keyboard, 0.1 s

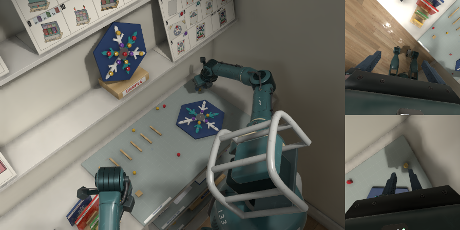R 131 1294 1245, -17 93 31, 89 1 46, 32. L -155 966 423, 0 100 0, 27 0 96, 110. Base. Camera 1354, -1 77 64, 100 1 0

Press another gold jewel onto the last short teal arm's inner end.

R> f4 w4 q1
